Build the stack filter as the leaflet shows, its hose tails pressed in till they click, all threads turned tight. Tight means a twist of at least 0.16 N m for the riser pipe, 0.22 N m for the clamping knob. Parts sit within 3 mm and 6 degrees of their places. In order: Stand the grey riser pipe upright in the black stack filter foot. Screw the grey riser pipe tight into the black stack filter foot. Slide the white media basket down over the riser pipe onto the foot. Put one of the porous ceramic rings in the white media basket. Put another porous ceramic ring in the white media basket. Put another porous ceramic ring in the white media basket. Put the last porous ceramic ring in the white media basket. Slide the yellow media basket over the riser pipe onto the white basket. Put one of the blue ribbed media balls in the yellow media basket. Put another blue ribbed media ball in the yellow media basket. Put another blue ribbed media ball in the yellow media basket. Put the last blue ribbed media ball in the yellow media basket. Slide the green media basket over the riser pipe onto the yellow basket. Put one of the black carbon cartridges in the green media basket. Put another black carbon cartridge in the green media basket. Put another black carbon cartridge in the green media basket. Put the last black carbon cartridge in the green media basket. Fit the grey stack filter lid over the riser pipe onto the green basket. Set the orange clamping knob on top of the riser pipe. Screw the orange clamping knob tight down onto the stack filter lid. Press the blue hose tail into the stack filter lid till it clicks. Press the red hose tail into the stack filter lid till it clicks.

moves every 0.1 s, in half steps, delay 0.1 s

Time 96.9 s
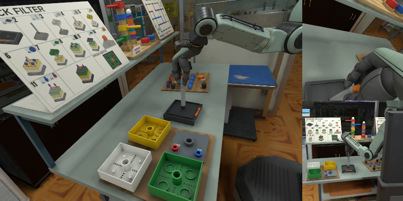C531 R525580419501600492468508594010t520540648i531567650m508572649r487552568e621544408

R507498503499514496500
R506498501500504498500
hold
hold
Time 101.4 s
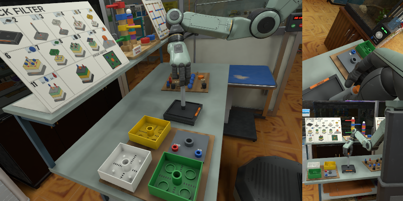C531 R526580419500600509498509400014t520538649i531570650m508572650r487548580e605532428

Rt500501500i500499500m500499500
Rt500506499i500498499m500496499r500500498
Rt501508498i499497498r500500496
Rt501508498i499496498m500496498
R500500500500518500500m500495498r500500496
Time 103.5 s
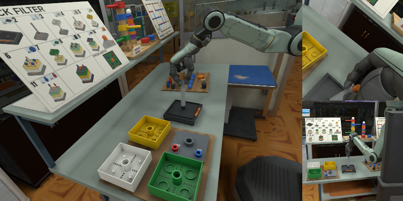C531 R525580419507600496410508544010t521541648i531568650m509572650r487552567e632549414

R505502503502574498500
R507500503500578498500
R507502503500578498500
R507502503502570498500t498511496
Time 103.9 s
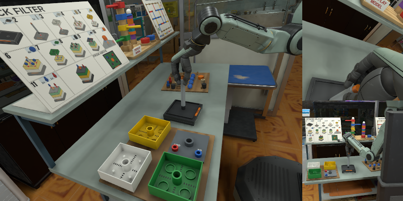C531 R525580419502600492454508589010t521541648i532568650m509572650r487552567e623544408

R507500503501554496500t499507498i499496499m499495498
Rt500502500i500499500m500499500
R506500501500500498500t500501500i500501500m500501500
R506500501500472498500t500500499
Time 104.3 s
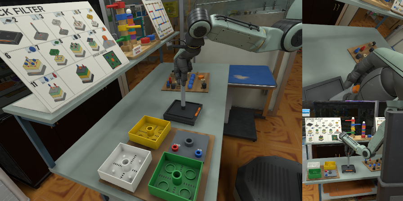C531 R525580419500600492484508598011t521540649i532567650m508572650r487552567e617541407

R506502501502448498500i500502500m500501500
R504502501502430498500t499499500m500502500
R504502499500422498500t499497500i499504499m500504500
R502502500500422500500t499492501i500509499m500507500r500498504
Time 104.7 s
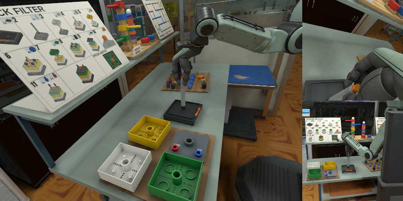C531 R526580419504600493452508587014t522538648i532571651m508573650r487552567e624545409

R502500500500424500500t499493500i499510498r500497507
R502500498500424500500t499497500i499508499m500503499r500497508
R500500498500426500500i499502500r500499507
R500502500500428500500i500499501r500499505
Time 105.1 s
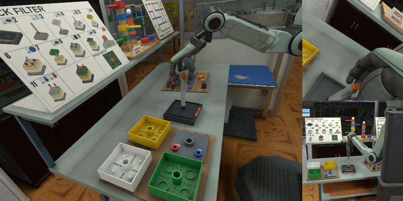C531 R526580419508600497409508541030t520532649i531582649m508580650r487549575e633549414

R500500500500428500500t499501500i500498501
R500498500500430500500i500498500r500500502
R500498500500430500500
R500500500500428500500
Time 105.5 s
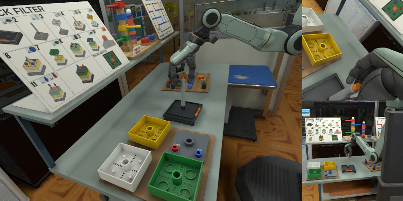C531 R526580419509600501400509496028t519533649i531580650m508580649r487548579e632549418

R500502500500426500500
R500500500500426500500
R500500500498424498500
R500500500500422498500
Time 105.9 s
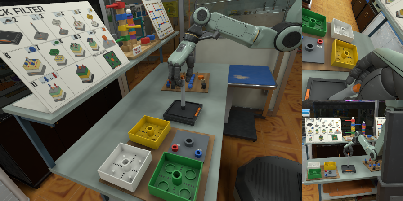C531 R526580419506600506418509444027t519533649i531579650m508580649r487549580e626546422

R500500500500420498500
R500500500500416498500i500501500
R500500500500422498500t500504500i500497500m500497500
R500500500500434500500t500502500i500499500m500499500
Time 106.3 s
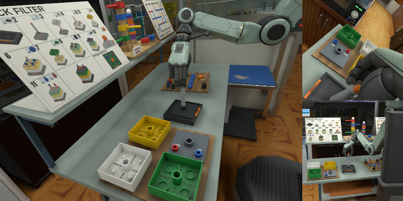C531 R526580419502600509472509404027t519533649i531579650m508580649r487549580e610536427

R502498500500456500500t501506499i500497500m500498500r500500498
R502498500500482498500t500502500m500498500r500500501
Rt500504500i500496500m500496500r500500501
R500500500500500500500i500496500m500496500r500500501
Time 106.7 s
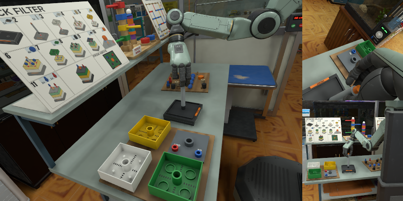C531 R526580419500600509498509400020t520538648i531577650m508577649r487549579e605532428

R500500500t500504500i500496500m500496500
Rt500499500i500496500m500496500
Ri500496500m500501500
Ri500496500
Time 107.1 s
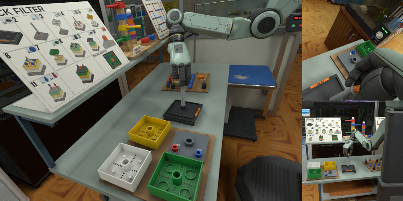C531 R526580419500600509499509400015t520539649i531572650m509574650r487549580e605532428

Ri500495500
Ri500495500
Rt500501500i499500500
Rt500505499i499499499m500498499r500500499
